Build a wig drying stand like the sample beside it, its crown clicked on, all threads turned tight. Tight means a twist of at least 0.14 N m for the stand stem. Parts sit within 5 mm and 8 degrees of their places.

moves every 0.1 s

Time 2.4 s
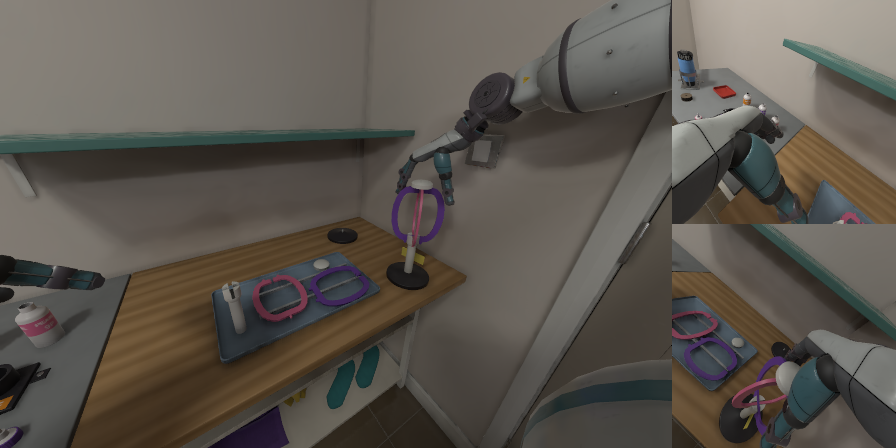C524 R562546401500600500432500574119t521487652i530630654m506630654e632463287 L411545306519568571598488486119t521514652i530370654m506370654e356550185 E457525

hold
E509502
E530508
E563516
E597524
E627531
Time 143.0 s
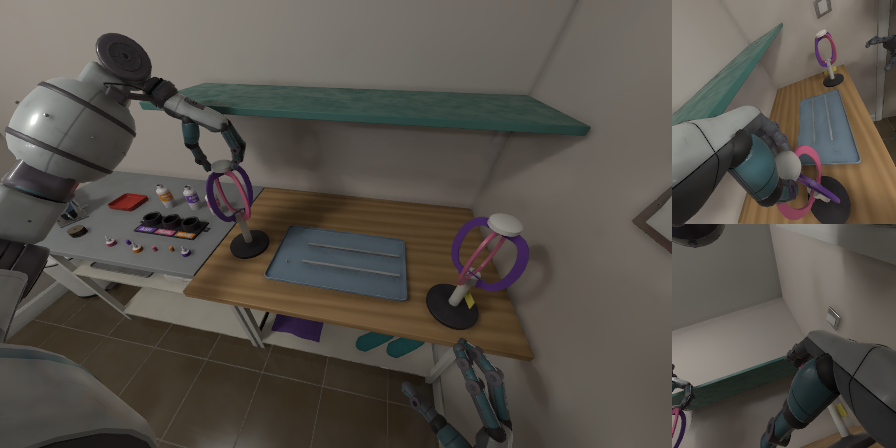C541 R546620281453492588552417520119t521486652i530630654m506630654e553637120 L424570392502600498403501475046t521478653i534411654m509412654e356577307 E524541

L500496499
hold
hold
hold
hold
L500503500
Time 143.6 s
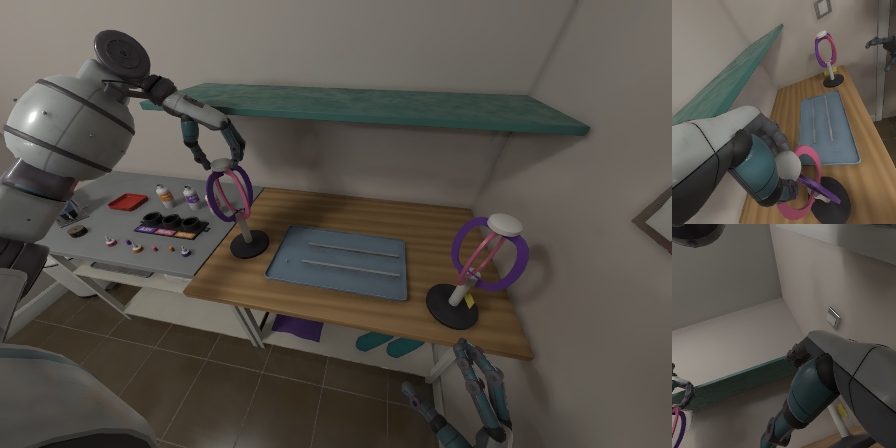C541 R546620281453492588552417520119t521486652i530630654m506630654e553637120 L424569392502600498403501475046t521478653i534411654m509412654e356576307 E524541

L500505500
L500505500
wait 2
Lt501486498i499507499m500507498
Lt499500500i500501500m500501500
Lt500501500i500499500m500499500
hold
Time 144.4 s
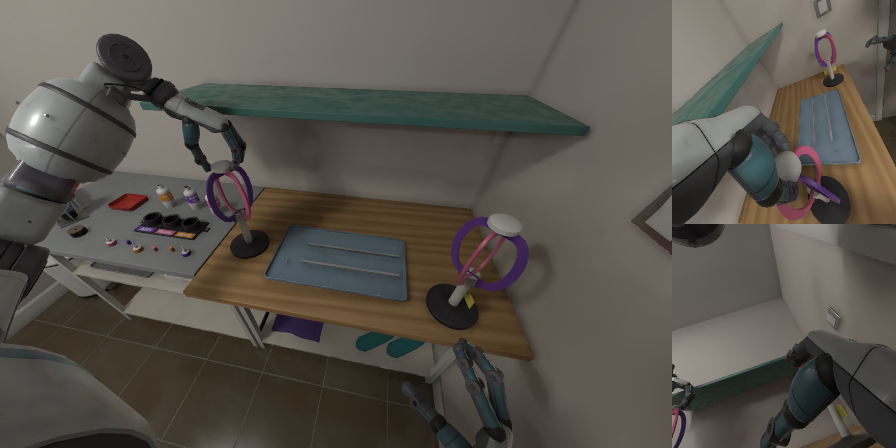C541 R546620282453492588552417520119t521486652i530630654m506630654e553637120 L424571392502600498403501475050t521481653i534410655m509411654e356577307 E524541

Lt500499500i500499500m500499500
Lt500500499i500499500m500499500
Lt500504500i500494500m500494500
Lt500507500i499488500m500488500
Lt500510501i500487500m500486500
Lt500510500i500489500m500488500
Li500493500m500492500
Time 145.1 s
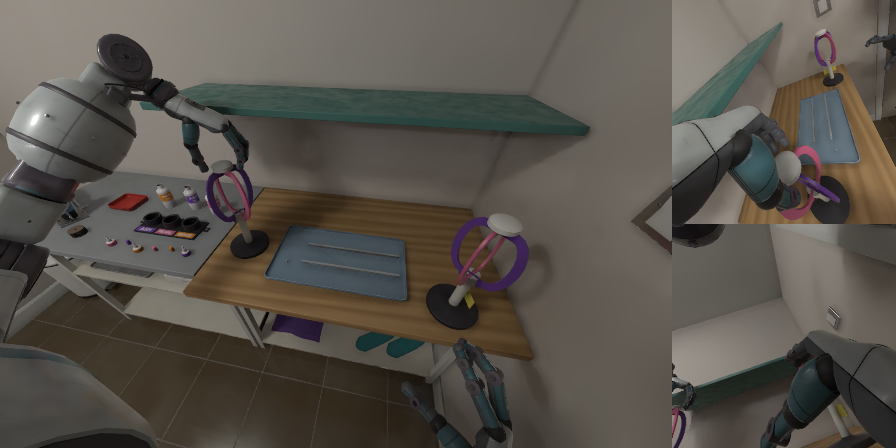C541 R546620281453492588552417520119t521486652i530630654m506630654e553637120 L424571392501600498403501475074t521491653i534396655m509395655e356577307 E524541

Lt500502500m500496500
hold
hold
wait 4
L500496500
L500488500
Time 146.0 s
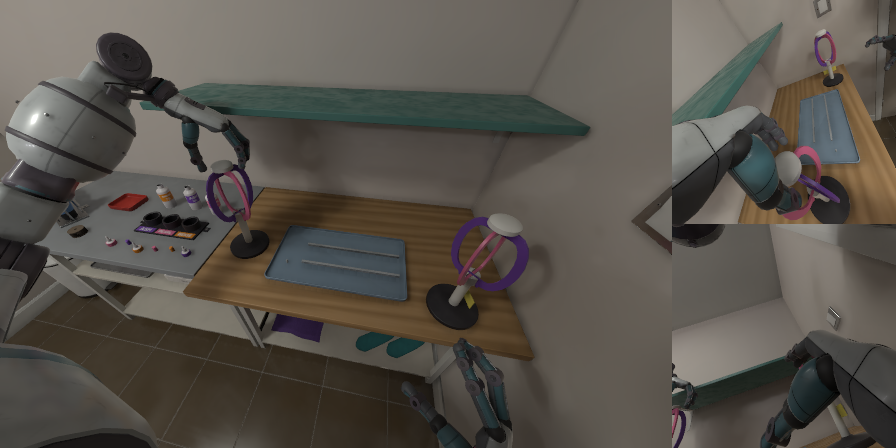C541 R546620281453492588552417520119t521486652i530630654m506630654e553637120 L424570392501600498403501475080t521493653i534392655m509392655e356577307 E524541

L500479497501500500500
L501475492503500500500
L504472481506501500500
L506469468509502501500
L508468457512502501500e491505485
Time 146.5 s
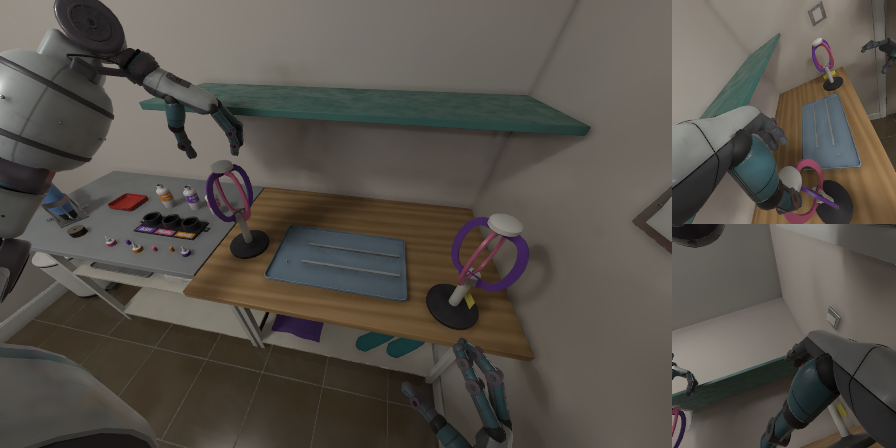C541 R546620281453492588552417520119t521486652i530630654m506630654e553637120 L426556383500600508403502476080t521493653i534392655m509392655e353573305 E524541

L509470450514502501500e496516486
L509474450514502501500e501522490
L508478454513502501500
L507483463511501501500e500511493
L505488473507501501500e493500490
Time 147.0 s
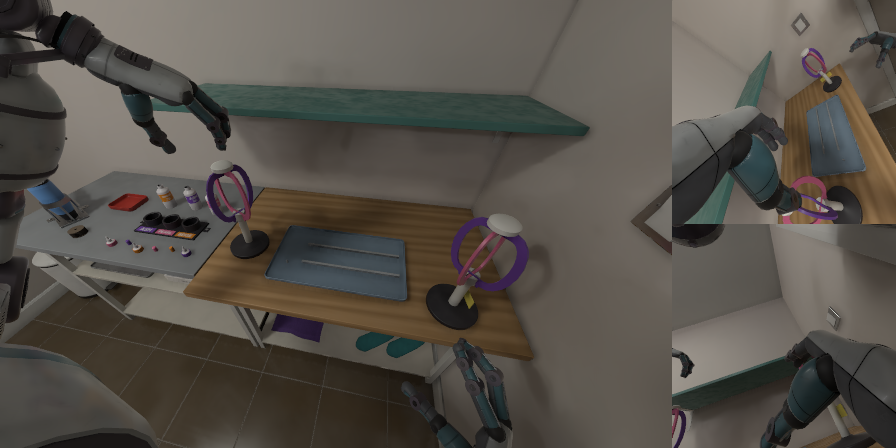C541 R546620282453492588552417520119t521486652i530630654m506630654e554637120 L429544362499595532402506479080t521493653i534392655m509392655e353581300 E524541

L503493484504501500500e491494490
L501497493
hold
hold
hold
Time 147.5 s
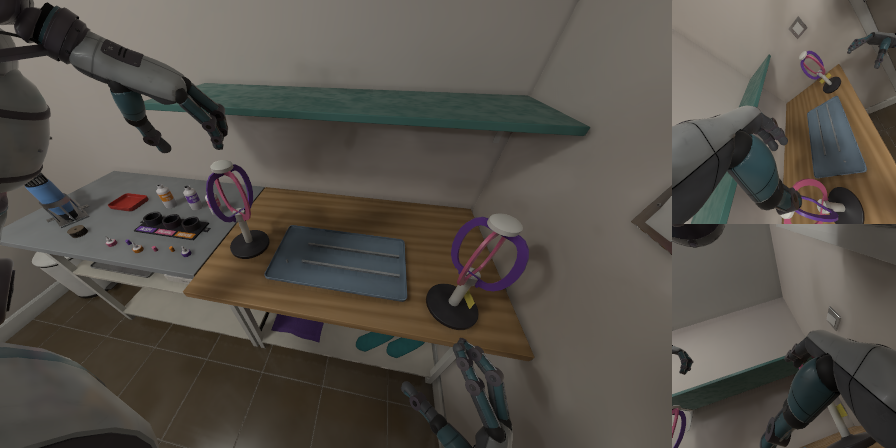C541 R546620281453492588552417521119t521486652i530630654m506630654e553637120 L430543359499594534402506480080t521493653i534392655m509392655e350580298 E524541

hold
hold
hold
hold
hold
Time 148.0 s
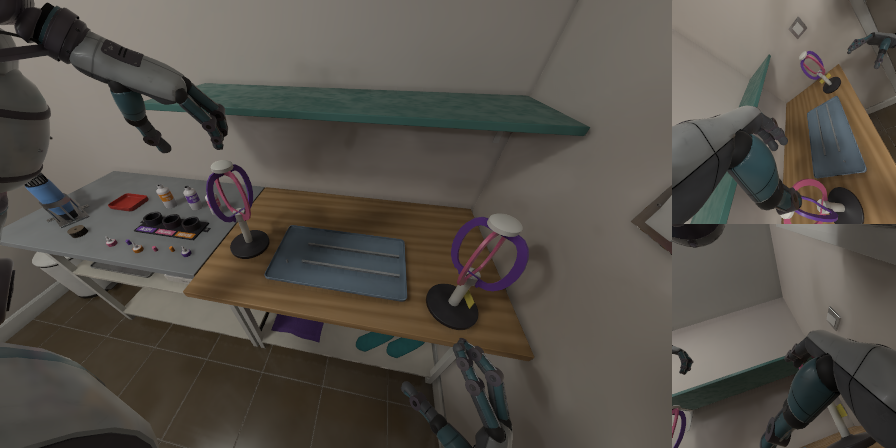C541 R546620282453492588552417520119t521486652i530630654m506630654e553637120 L430543359499594533402506480080t521493653i534392655m509392655e350580298 E524541

hold
hold
hold
hold
hold
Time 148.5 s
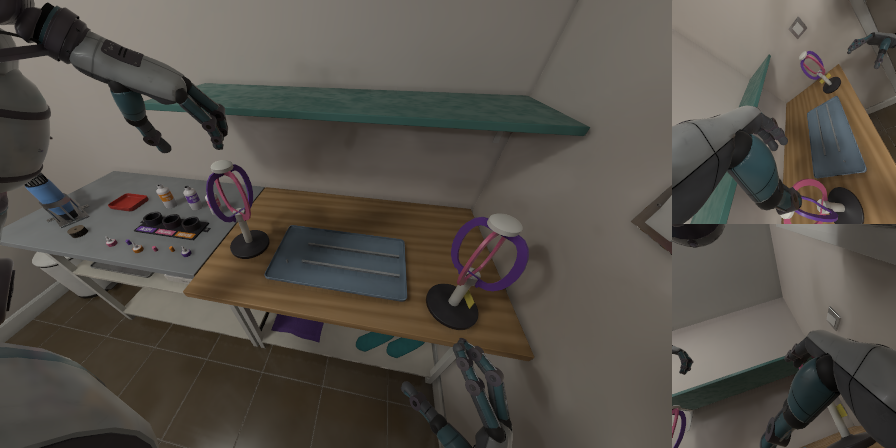C541 R546620282453492588552417520119t521486652i530630654m506630654e553637120 L430543359499594533402506480080t521493653i534392655m509392655e350580298 E524541

done
